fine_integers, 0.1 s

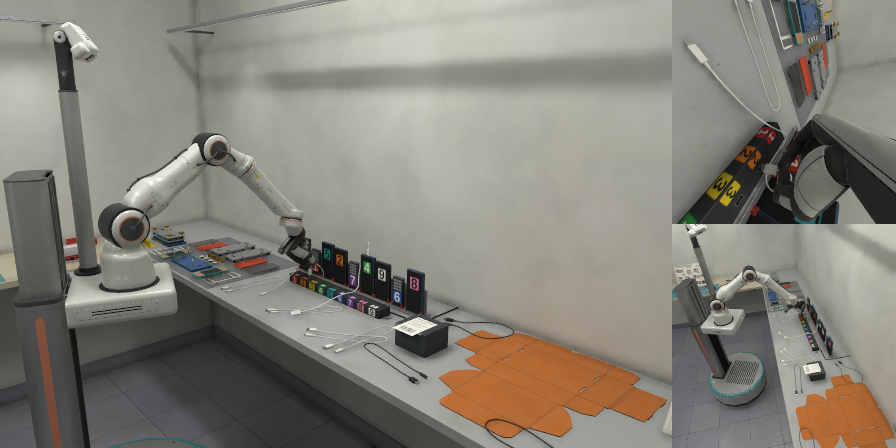R 738 340 852, 65 3 -76, -29 94 -21, 0, tips 24 56 155, 26 74 157, 10 64 90, -14 61 79, -31 60 72. Base. Camera 106 -1652 1538, 34 91 -24, 94 -35 -1
73786,33962,85244,-4523,23977,-1218,0,2407,5614,15525,2642,7419,15723,957,6381,8979,-1404,6065,7950,-3139,5960,7216,0,0,0

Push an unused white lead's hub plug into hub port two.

73880,34052,85121,-4521,23961,-1210,0,2518,6606,15020,2782,6522,15217,953,6384,8971,-1422,6093,7932,-3088,5960,7204,7,-13,1
